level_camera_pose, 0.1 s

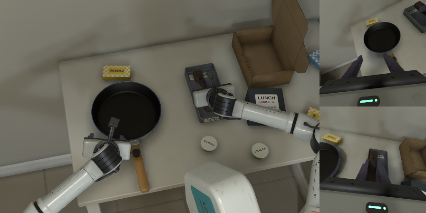R 155 1384 958, -17 67 73, 97 0 23, 30. L -154 1327 718, -10 77 63, 99 14 0, 80. Camera 1481, 1 85 53, 100 -1 0
R539846490483567573597500523030 L462832430490577563599514500080

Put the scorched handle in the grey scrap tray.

R543852498484567573598500522000
